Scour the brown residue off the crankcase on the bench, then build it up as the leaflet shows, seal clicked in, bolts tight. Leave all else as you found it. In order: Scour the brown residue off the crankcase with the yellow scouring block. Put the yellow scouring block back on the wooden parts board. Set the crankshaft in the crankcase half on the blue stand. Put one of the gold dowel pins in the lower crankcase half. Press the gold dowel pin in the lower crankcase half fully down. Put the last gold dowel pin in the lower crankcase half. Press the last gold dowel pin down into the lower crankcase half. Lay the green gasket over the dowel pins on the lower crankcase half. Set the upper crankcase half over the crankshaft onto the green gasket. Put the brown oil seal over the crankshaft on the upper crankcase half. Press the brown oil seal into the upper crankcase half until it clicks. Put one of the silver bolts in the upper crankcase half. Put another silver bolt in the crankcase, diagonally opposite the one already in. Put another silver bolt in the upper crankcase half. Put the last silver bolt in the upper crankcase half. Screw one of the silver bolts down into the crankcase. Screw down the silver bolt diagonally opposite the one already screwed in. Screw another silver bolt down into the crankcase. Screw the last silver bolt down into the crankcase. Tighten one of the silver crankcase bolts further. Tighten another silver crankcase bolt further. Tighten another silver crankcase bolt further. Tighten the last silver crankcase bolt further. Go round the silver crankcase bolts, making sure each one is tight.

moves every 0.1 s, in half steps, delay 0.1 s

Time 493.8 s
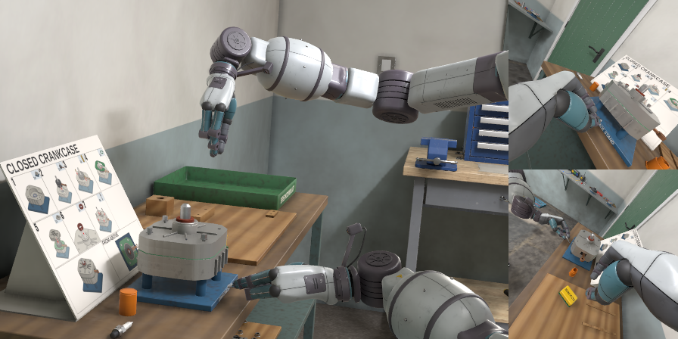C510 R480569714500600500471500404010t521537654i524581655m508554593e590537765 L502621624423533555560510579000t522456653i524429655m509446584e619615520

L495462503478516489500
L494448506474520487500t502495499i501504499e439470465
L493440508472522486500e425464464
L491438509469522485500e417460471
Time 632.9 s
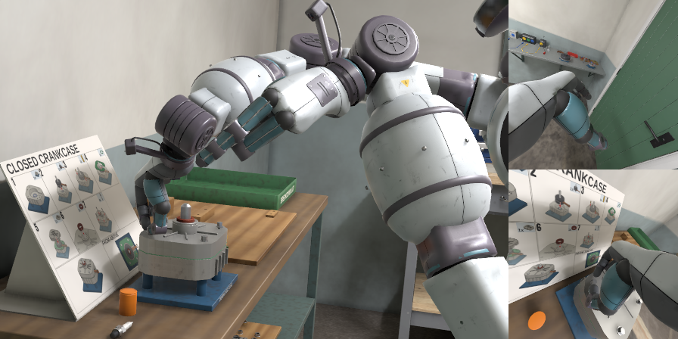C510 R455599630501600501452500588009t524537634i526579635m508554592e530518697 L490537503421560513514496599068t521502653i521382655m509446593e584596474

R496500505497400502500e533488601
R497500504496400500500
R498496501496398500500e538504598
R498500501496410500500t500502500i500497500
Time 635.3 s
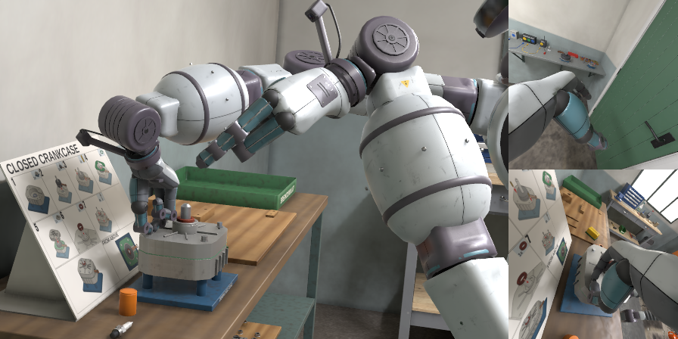C510 R455599629500600500546500589000t523544633i527571637m508554584e527527675 L490537503422561513514496599068t521502653i521382655m509446593e584595474

R500500500500502500500t500498500i500501500
R500500500502496499500t500497500i499503500
R501502502500462500500t501493500i499508499m500500502e501498531
R499500503500426500500t501495500m500499504e504504564
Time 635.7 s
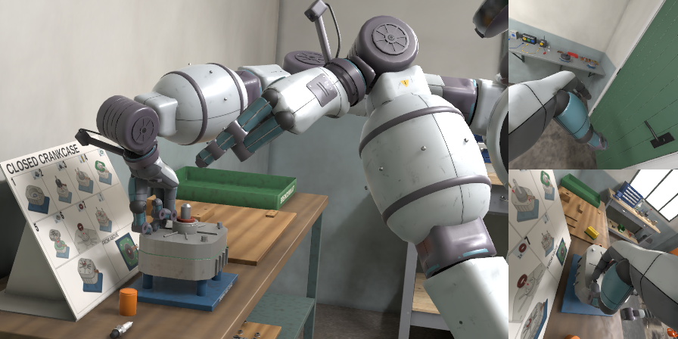C510 R455599630500600500546500589002t523541633i527572637m508554585e527527675 L490537503422561513514496599068t521502653i521382655m509446593e584596474

R500498504498404501500t501498500m500500506
R500500504498400501500e512452578
R500498504498400501500t500501500m500501503
R501498502498400501500t500501500m500501502
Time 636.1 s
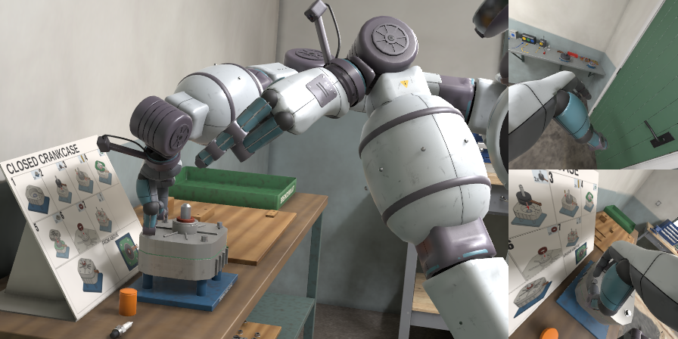C510 R455599630501600500489500599009t524537633i526579636m508554591e528523688 L490537503422561513514496599068t521502653i521382655m509446593e584596474

R499500503498400501500
R497500504498400501500m500500501
R497500504497400499500e532486599
R497498502497398499500
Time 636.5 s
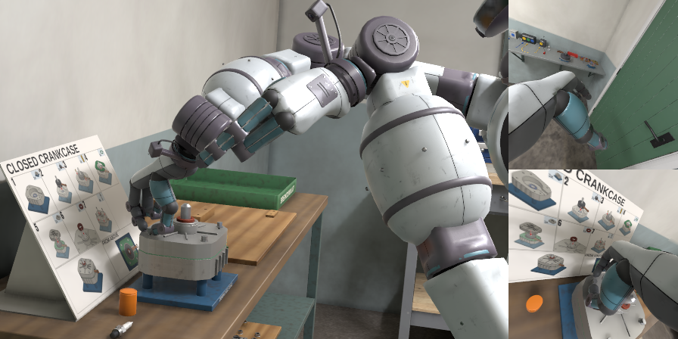C510 R454599630501600501427500569009t524538633i526579636m508555593e533517706 L490537503421561513514496599068t521502653i521382655m509446593e584596474

R497498499496398500500e537502596
R497500499496406500500t500501500i500497500
R498498501496440500500t500504500i500494500
hold
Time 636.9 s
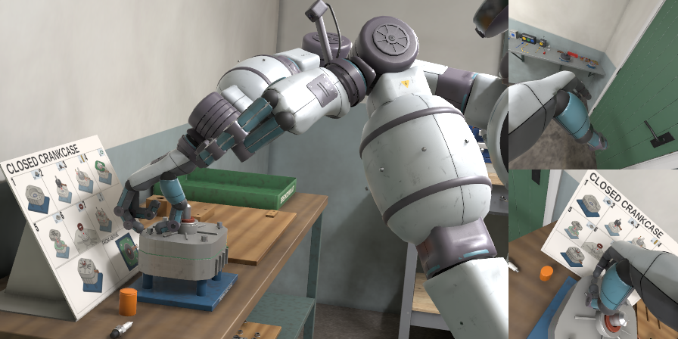C510 R454599630501600502400501506009t524538633i526579636m508554593e539517724 L490537503422561513514496599068t521502653i521382655m509446593e584596474

Rt500504500i501494500
R499502498498502501500t500503500i501494500
Ri501494500
R501502502500510500500t500503500i500499499
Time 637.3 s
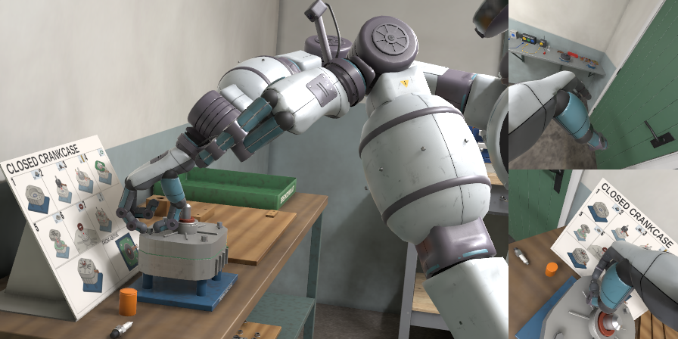C510 R454599630501600500400501496000t524542634i527572636m508554593e541518727 L490537503422561513514496599068t521502653i521382655m509446593e584596474

R501502502499544498500t501504497i501494496m500500499e487488468
R503502501500582500500t501509495i502489493m500499496
R503500498503606501500t502513493i503484491e464490406
R503500496503616501500m500500496
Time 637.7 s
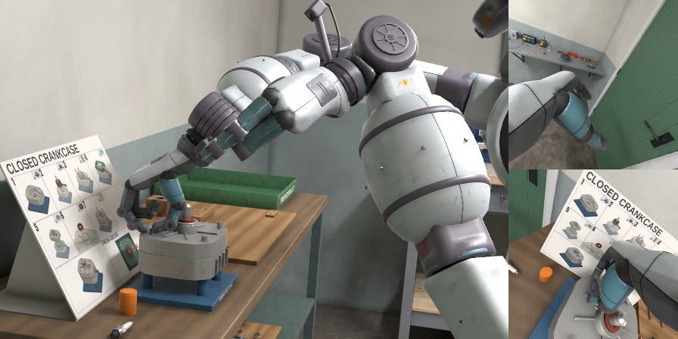C510 R454599631501600499403501524000t524543633i527571636m509554592e538517721 L490537503422561513514496599068t521502653i521382655m509446593e584596474

R503500496502618499500t502514493i503484491m500500496e460516383
R503500496502620499500t502515492m500500496
R500500496503620498500m500500496e470538384
R498500492503620498500t503515492m500500496e474562388
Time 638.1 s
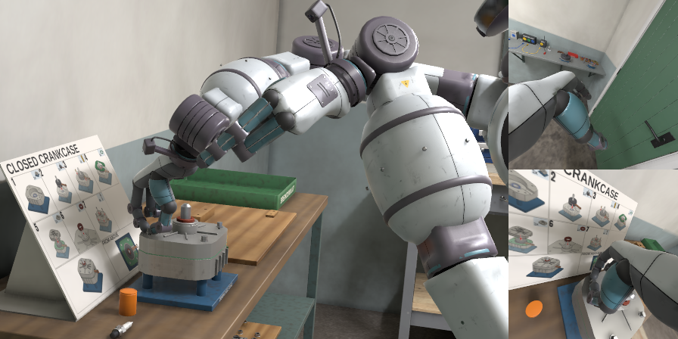C510 R455599631500600498451502587000t523543634i532569636m509554586e531520701 L490537503422561513513496599068t521502653i521382655m509446593e584596474

R496500493503618498500e481554392
R497502495503616496500t507515492m500500496e491510389
R498500497503582498500e496484415
R496500497502538499500
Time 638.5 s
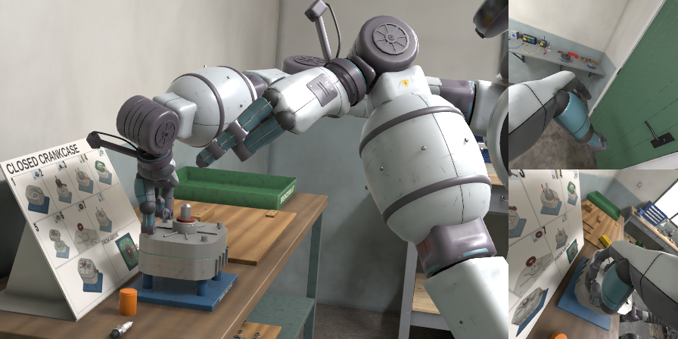C510 R455599630500600499530501595000t521543633i534568636m509554582e527528680 L490537503422561513513496599068t521502653i521382655m509446593e584595474

Rt507515492m500502498
hold
R496500500500500500500
R498500501
